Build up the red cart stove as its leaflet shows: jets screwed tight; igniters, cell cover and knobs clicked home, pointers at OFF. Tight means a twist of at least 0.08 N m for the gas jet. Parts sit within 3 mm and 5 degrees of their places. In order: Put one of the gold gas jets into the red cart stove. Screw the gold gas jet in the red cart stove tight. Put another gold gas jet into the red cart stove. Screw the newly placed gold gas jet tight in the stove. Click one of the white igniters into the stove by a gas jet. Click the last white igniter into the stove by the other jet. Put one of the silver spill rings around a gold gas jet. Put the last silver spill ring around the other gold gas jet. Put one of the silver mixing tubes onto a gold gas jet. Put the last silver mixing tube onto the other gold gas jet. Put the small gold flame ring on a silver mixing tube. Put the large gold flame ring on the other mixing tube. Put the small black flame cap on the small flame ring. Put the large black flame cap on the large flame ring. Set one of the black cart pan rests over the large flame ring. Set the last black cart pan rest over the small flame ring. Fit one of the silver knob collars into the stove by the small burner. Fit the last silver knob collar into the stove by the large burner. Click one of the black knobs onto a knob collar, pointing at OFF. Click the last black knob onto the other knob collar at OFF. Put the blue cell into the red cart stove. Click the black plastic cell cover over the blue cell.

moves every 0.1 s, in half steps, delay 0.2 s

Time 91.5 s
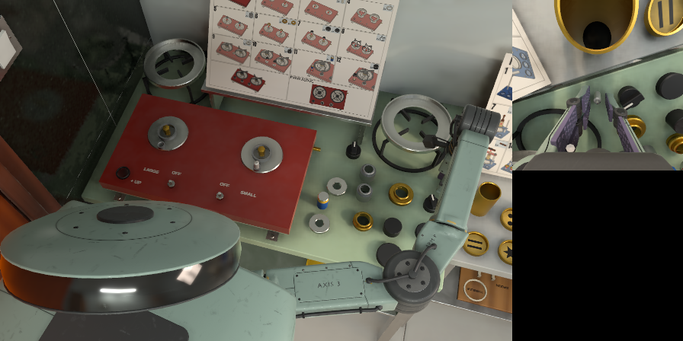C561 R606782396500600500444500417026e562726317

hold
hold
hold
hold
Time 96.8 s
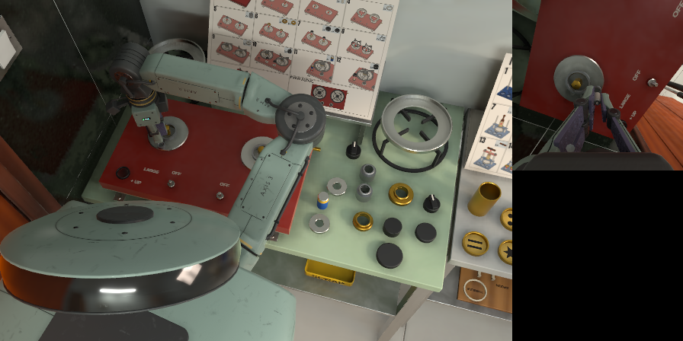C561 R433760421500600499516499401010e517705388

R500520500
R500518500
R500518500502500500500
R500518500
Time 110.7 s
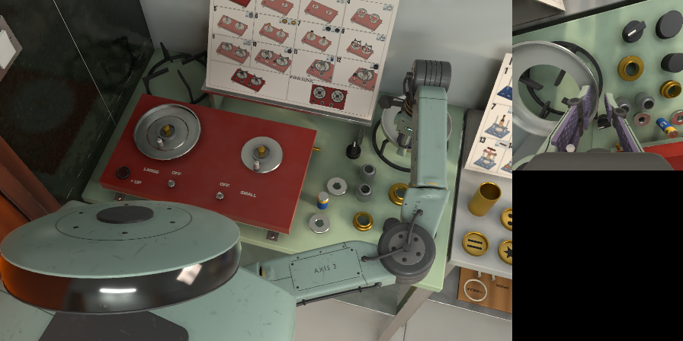C561 R582766414500600500452500412023e561717327

hold
hold
hold
hold
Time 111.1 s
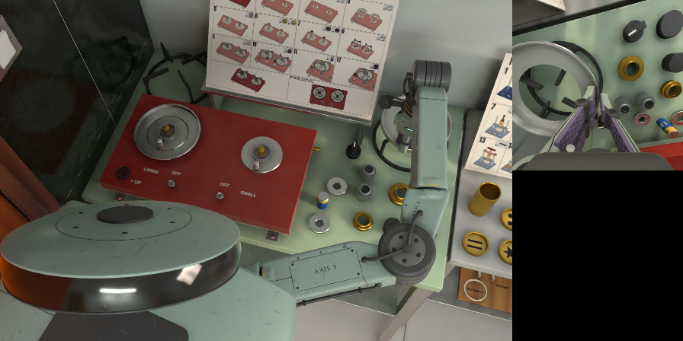C561 R582766414500600500452500412007e561717327

hold
R500490496
R497478488
R494472464
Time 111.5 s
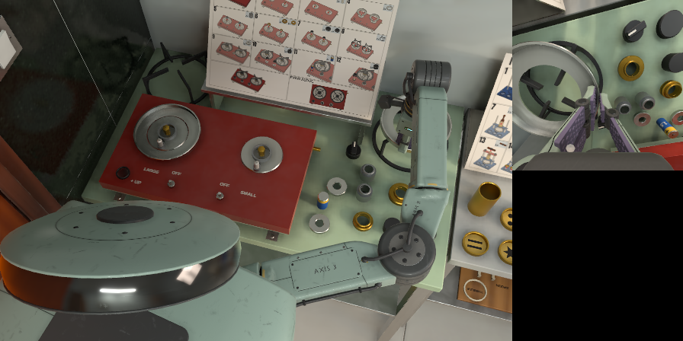C561 R582766414500600500452500412006e561717327

R488472437
R481476415
R474480403
R462486404e486480401
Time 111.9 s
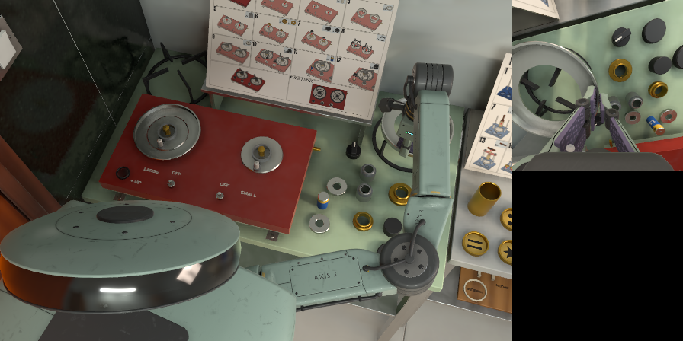C561 R580761406500600500452500412006e561715319

R446488415e478468409
R426490437e477472429
R409492458
R399492482
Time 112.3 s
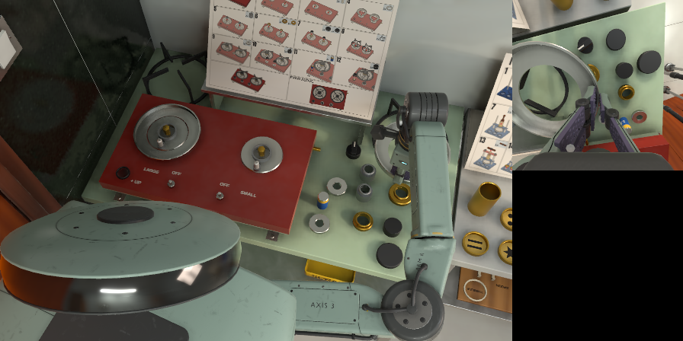C561 R571757384501600501452501412006e557709294

R398492502
R397494517
R395494525
R397492527e509492546
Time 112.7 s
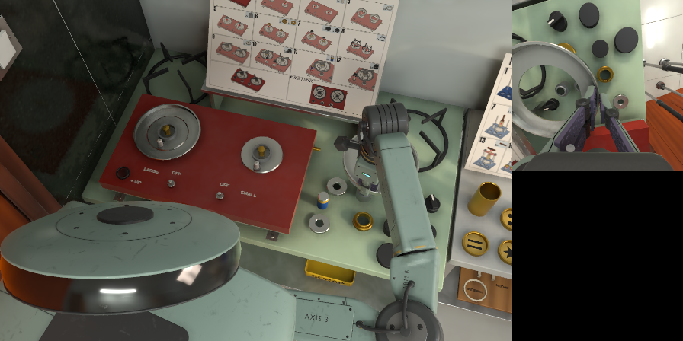C561 R552755381501600500452501412006e556707291

R395492527e509492552
R397494525
R397494525
R399494526
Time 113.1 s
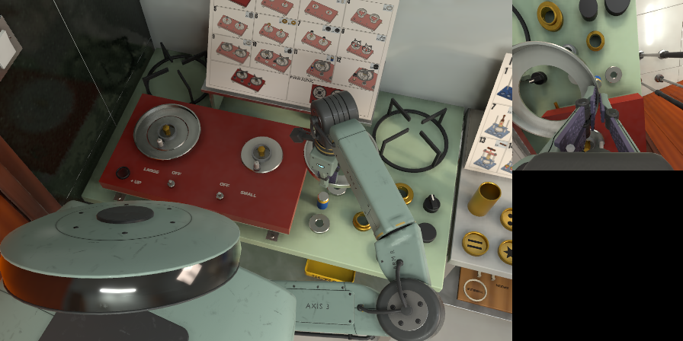C561 R530754386501600500452500412006e557703300

R399494526e499486576
R399498524e502508590
R405500524e500514592
R415502521e491502581
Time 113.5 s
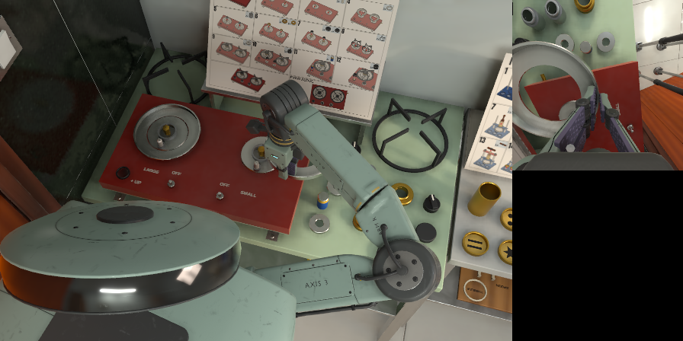C561 R507753391501600500452500412006e556698316

R433506516
R456510509
R480512505
R492508503
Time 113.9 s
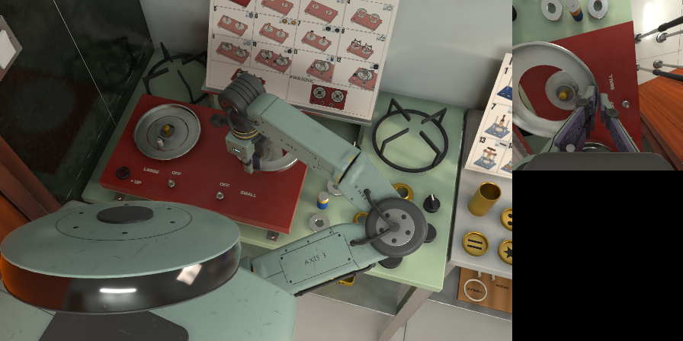C561 R489754395500600500452500412006e554698333

hold
hold
hold
hold
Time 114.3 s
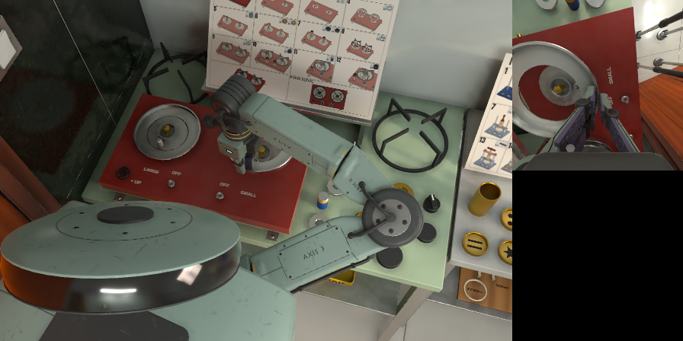C561 R486755396500600500452500412006e553698336

R502512500
R502524500
R500532500
R498534498
R500532500
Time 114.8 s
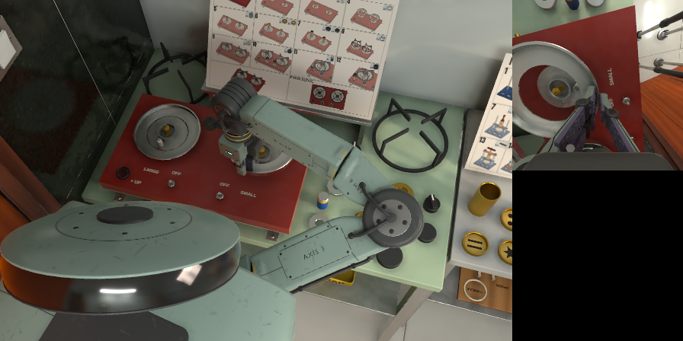C561 R486758396500600500452500412006e554699336

R500526500
R500520500
R500516498
R500514500
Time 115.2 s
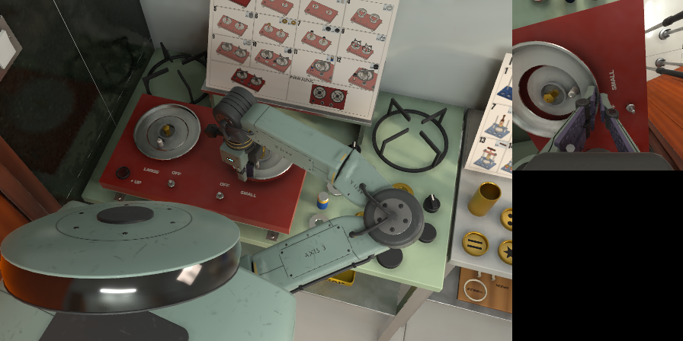C561 R486765396500600500452500412006e554702337

R500514500
R500508500
hold
hold
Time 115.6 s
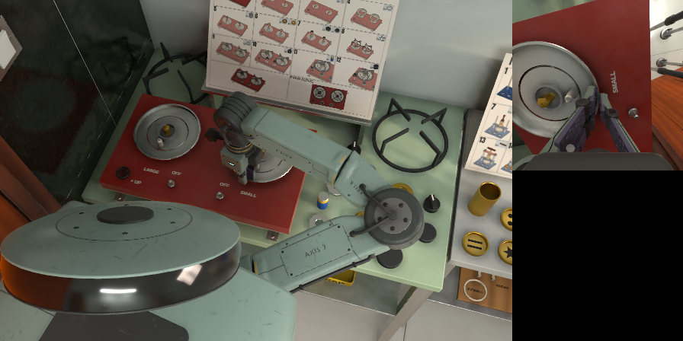C561 R486768396500600500452500412006e555703337

R500502500500500500510
R500502500500500500508
hold
hold
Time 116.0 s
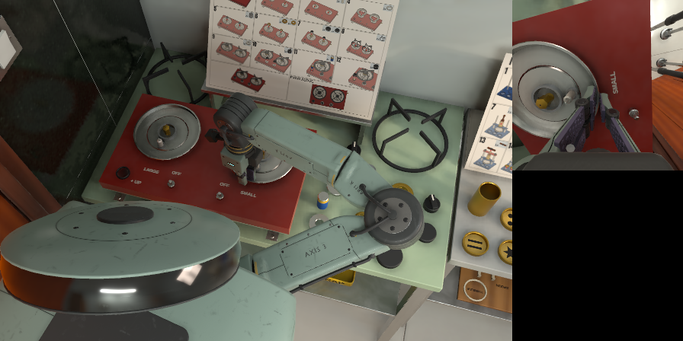C561 R486769396500600500452500412010e555703337

hold
hold
R500486500
R502470500
R506446502500498500500
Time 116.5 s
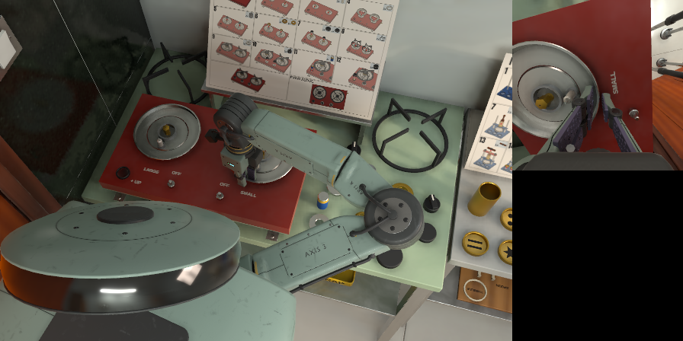C561 R486768396500600500452500412014e555703337

R516430503500494500536
R549442507500482500500
R583468511500470500500
R599494512498464500500
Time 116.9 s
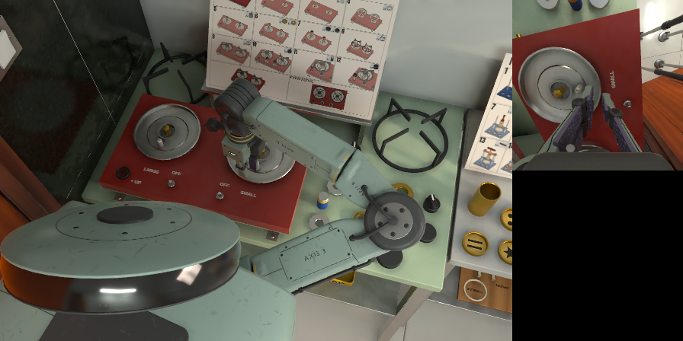C561 R489756396500600501455500411016e554700335

R603510513498464498500
R603520513500464498500
R603524511500462500500e511526457
R605528513500462500500e505510460
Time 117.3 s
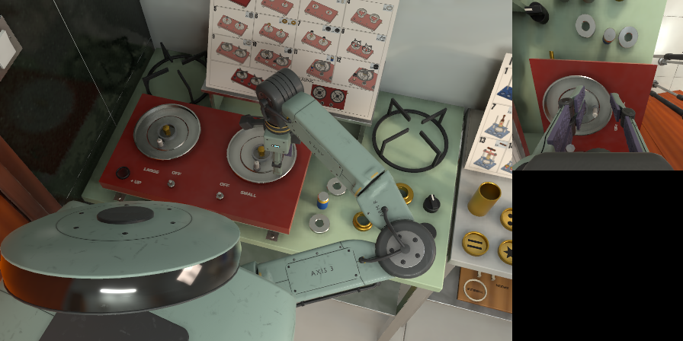C561 R510755399499600500480500402047e559708326

R603528513500464498500e504514472
R603530513502462498500e505524482
R603530513502462498500e507532486
R601532514502464498500
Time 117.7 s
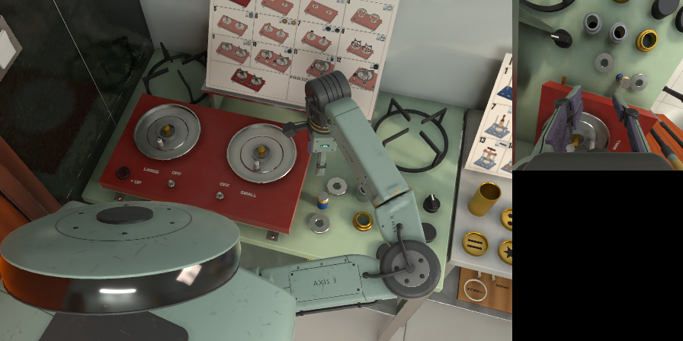C561 R535762403499600500512500401050e561714317

R597534512500464498500
R585532511500468498500
R571530510500474498500
R543526507502486496500
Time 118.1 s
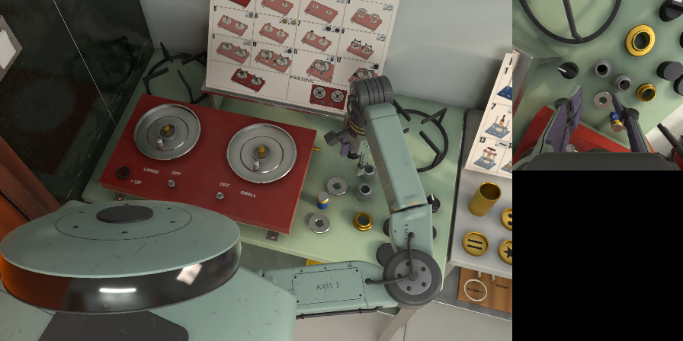C561 R556768405498600500537500407050e562721316

R520520503502492496500
R506512502
R502504502500500500500
hold
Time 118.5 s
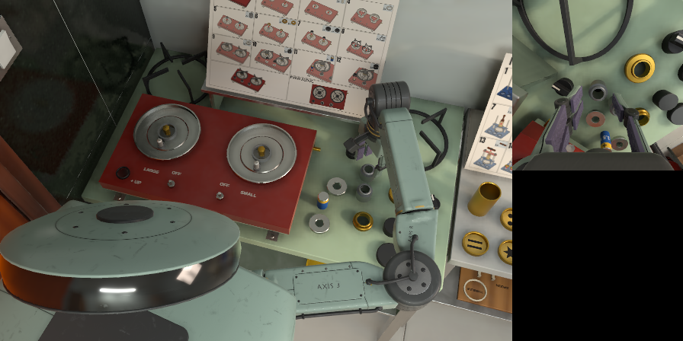C561 R562773406500600500544500410050e562723317

hold
hold
R500512498
R498526496
R498534498
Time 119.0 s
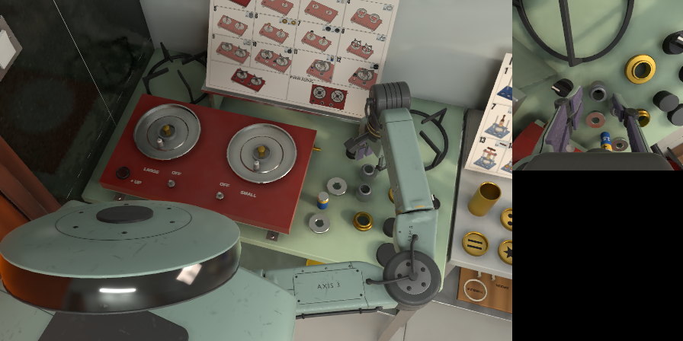C561 R562773406500600500544500410050e562724317

R500534498
R500528498
R500518500
R500508500
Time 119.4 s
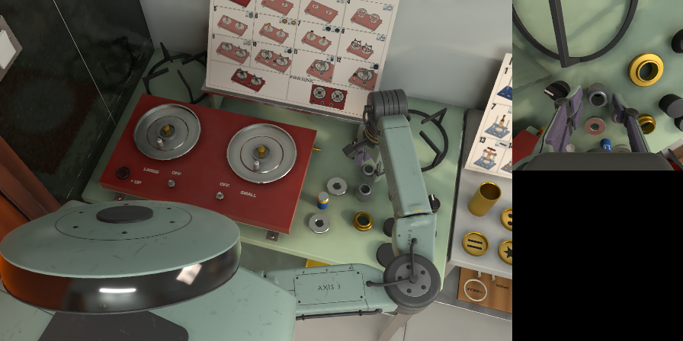C561 R562779406500600500544500410050e563726316

R500504500
hold
R500500500500500500460
R500500500500500500460
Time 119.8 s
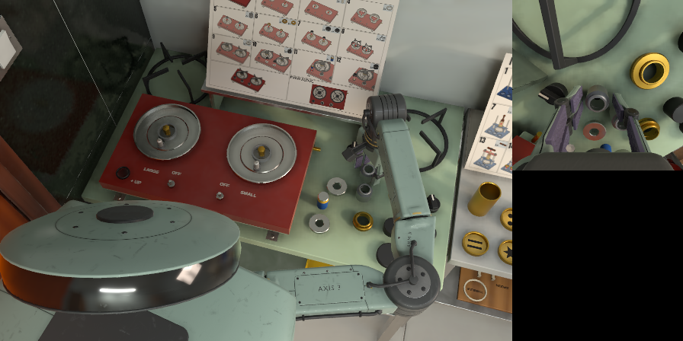C561 R562782406500600500544500410050e563728316

R500500500500500500460
R500500500500500500460
R500500500500500500463
hold
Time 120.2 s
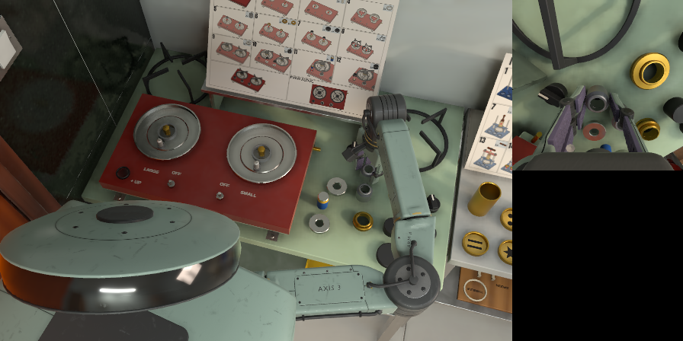C561 R562782406500600500544500410037e563728316

hold
hold
R500486500
R498470500
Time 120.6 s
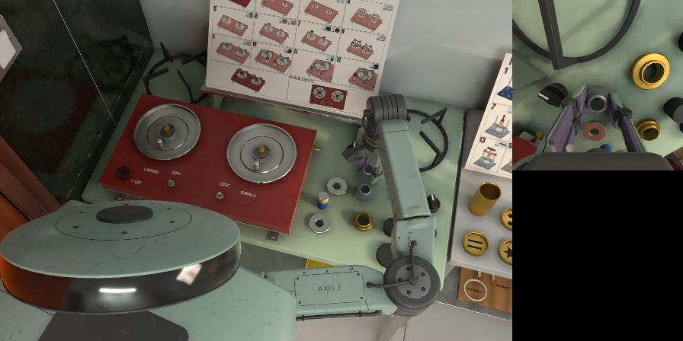C561 R562782406500600500544500410036e563728316

R490444503
R478428505
R451430511500498500500
R421442517500496500500
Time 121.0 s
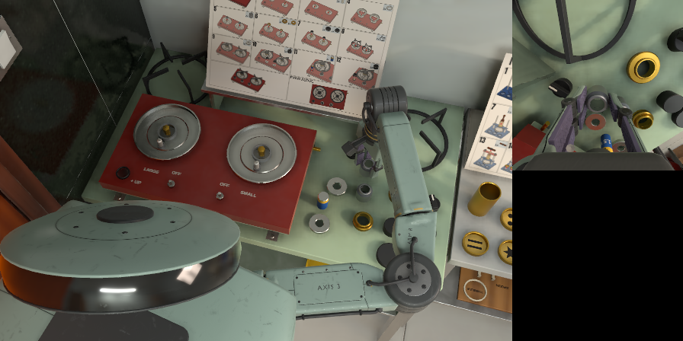C561 R560773406500600500544500410036e562724316

R403458520
R397472521498496500500
R397480523
R393484523500496502500
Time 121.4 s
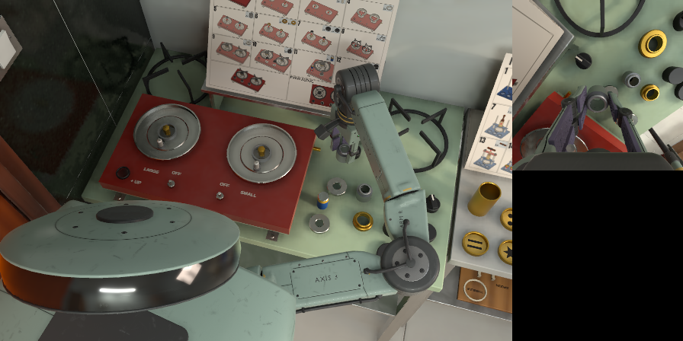C561 R543762409501600500546500411036e561717321

R393488523
R395488521500498502500
R395488523500496502500
R393488523
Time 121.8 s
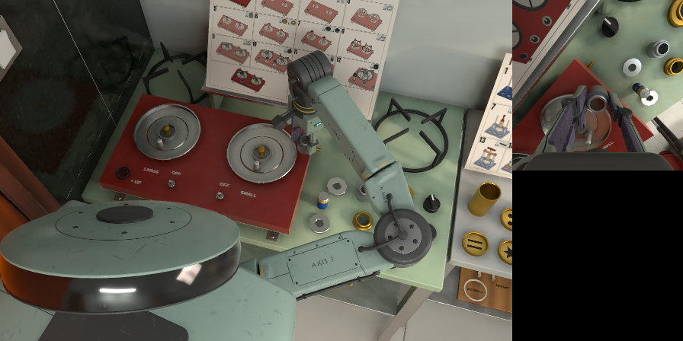C561 R520759414500600500548500412036e559713332

R395488523500496500500
R393488523
R393488523500496502500
R395488523500496502500
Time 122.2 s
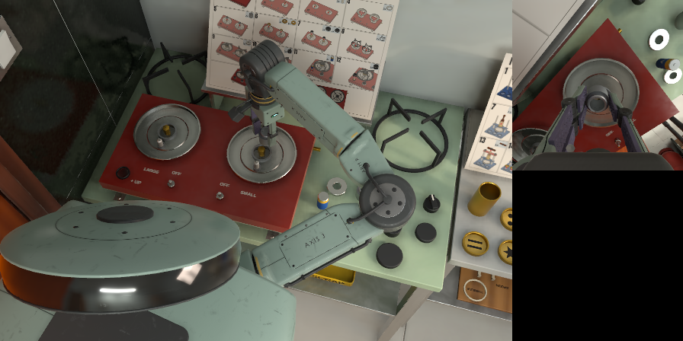C561 R497756419501600500550499414036e553708347

R395488521
R391488523500496500500
R393488523
R395490523502496502500
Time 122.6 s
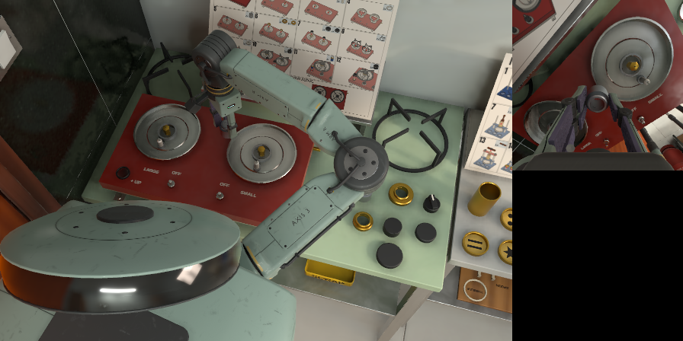C561 R473753423500600499552499415036e543704363

R395490523502496502500
R395492523
R409498518500498500500
R427502515
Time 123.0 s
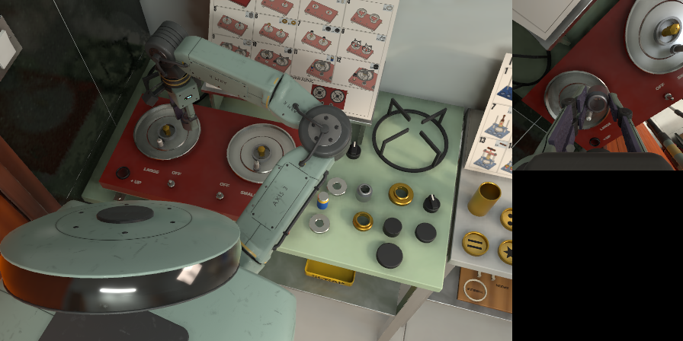C561 R450751428500600500555499416036e528700379

R455508511502498502500
R478512505
R492508501
hold
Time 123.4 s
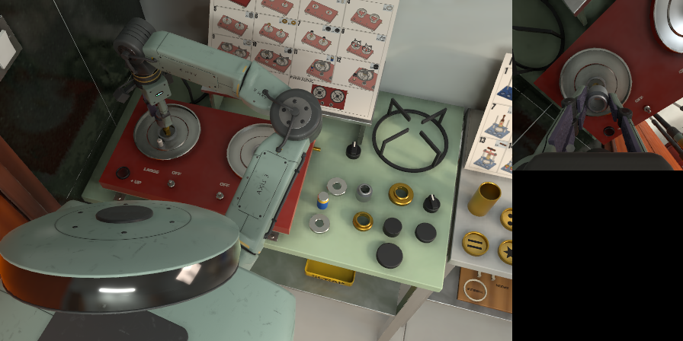C561 R436752431500600500556500417036e515699388

R500500500
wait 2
R502512502
R502526502
R502530502
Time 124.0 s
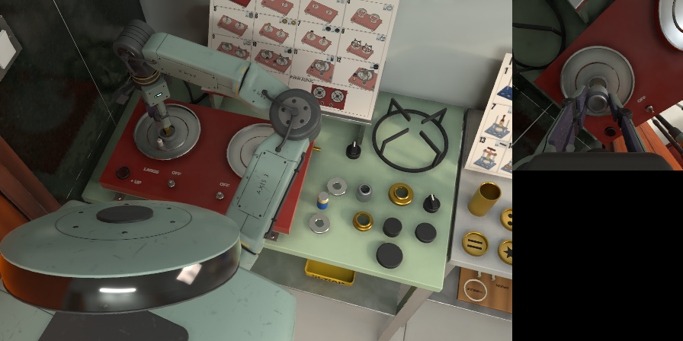C561 R436753431500600500556500417036e515700388

R500528502
R500524500
R500520498
R500520500
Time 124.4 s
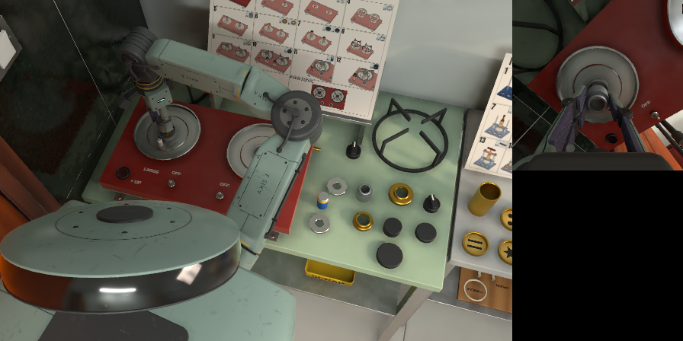C561 R436759431500600500556500417036e516703389

R500520500
R500518500
R500514500
R500508500
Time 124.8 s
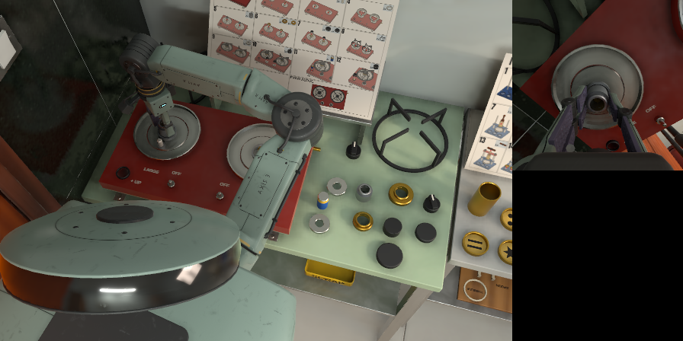C561 R436764431500600500556500417036e516705389

hold
hold
hold
R500500500500500500510
hold
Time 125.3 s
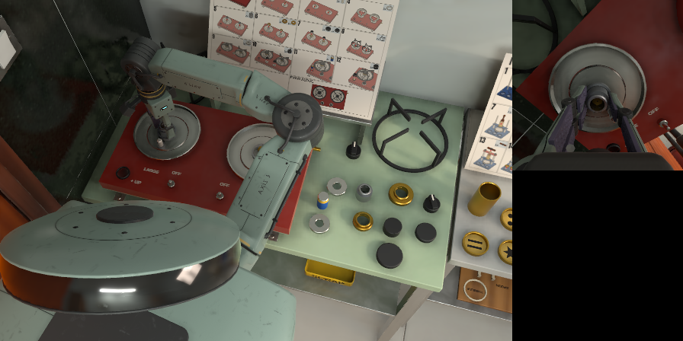C561 R436765431500600500556500417036e516706389

hold
hold
hold
hold
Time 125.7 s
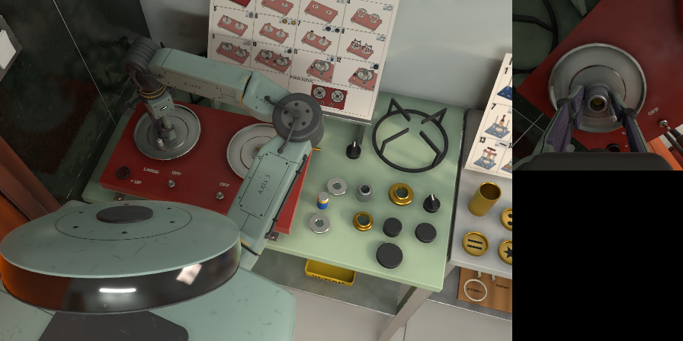C561 R436765431500600500556500417046e516706389

R500488500
R502472500500500500504
R514450495
R531436490
R561448480
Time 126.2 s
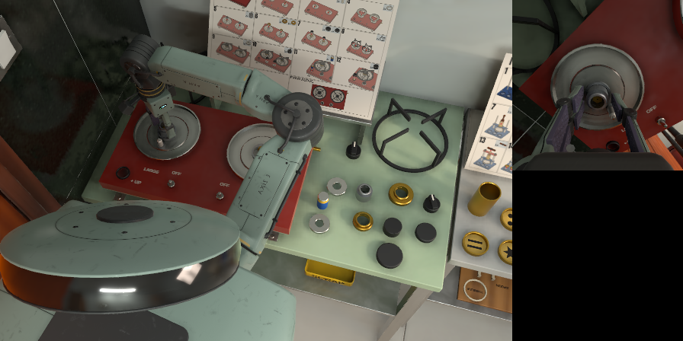C561 R436763431500600500556500417048e516705389

R588472472
R602492467
R604504465498498500500
R604510465
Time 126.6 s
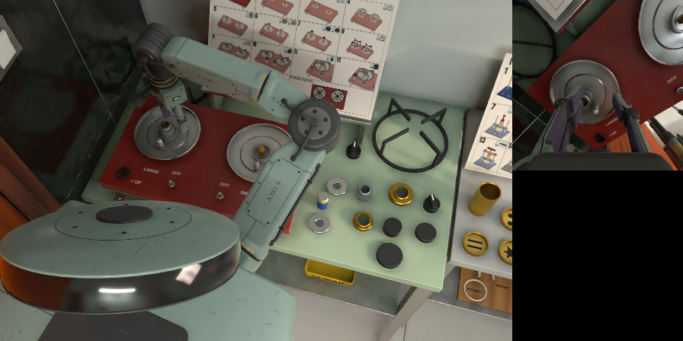C561 R448752427500600501556501417050e526700381

R602514465
R604516465
R600518468498498498500
R602518465
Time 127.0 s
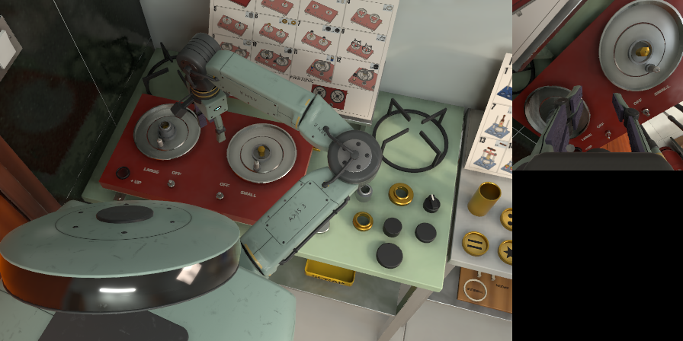C561 R471754420499600500556501417050e542704365

R602516465
R602516467
R602516467500498498500
R600516466
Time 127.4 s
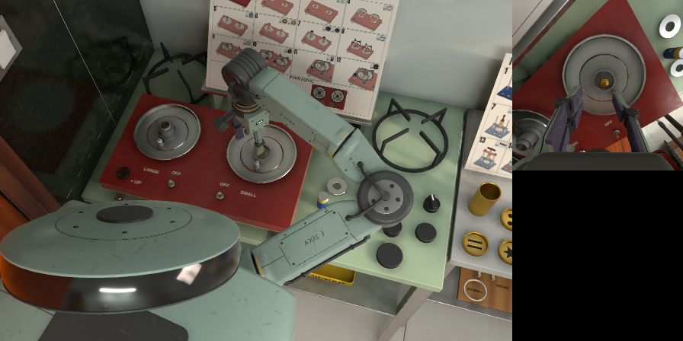C561 R496758412499600500557500418050e556711342

R602516465
R602516467e511502419
R600516468e503484420
R602516465e501494426
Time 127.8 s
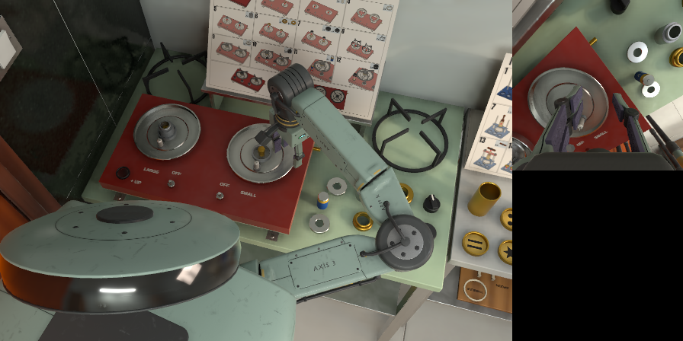C561 R516761406500600500558500419050e560716329

R600518468500498500500
R598520470
R596524468
R584526471
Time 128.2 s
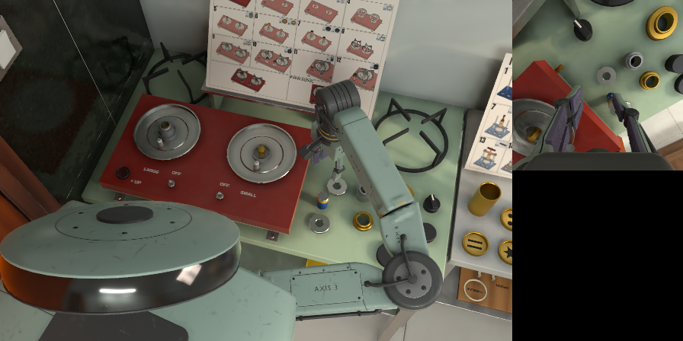C561 R540765398499600500559501419050e561717310

R567526478
R539524487
R518520495
R504512500
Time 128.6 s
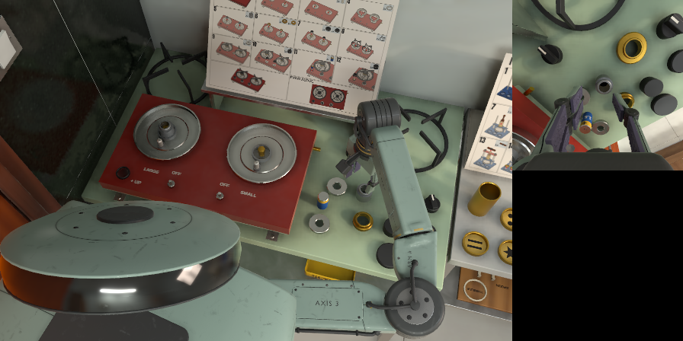C561 R556770393499600500559501419050e561721304

R500504500
hold
hold
hold
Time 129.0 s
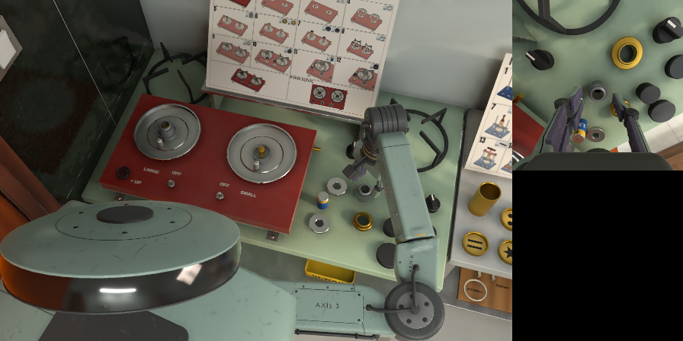C561 R558773392500600500559500419050e561722303

R500512500
R498526498
R498532498
R500532500
R500528500
